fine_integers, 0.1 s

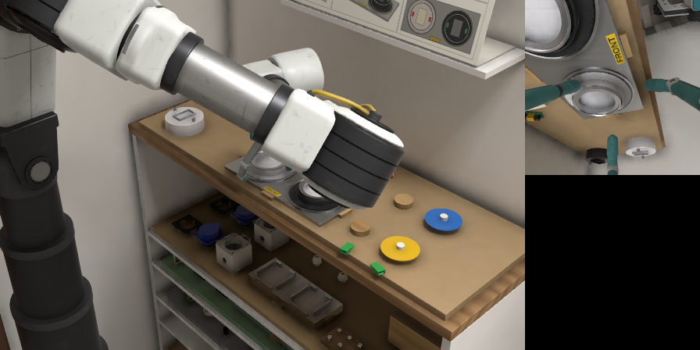R 441 -84 922, 19 50 -85, -66 70 26, 92, tips 0 -53 199, 46 27 200, -45 26 199. Base. Camera -375 -1000 1688, 56 63 -55, 74 -67 -2
44081,-8428,92188,-9220,25578,5941,9227,0,-5258,19949,4604,2664,19995,-4481,2608,19938,0,0,0

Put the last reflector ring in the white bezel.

44065,-8049,92183,-9223,25581,5937,9211,0,-5277,19949,4636,2677,19994,-4430,2560,19946,2,1,1
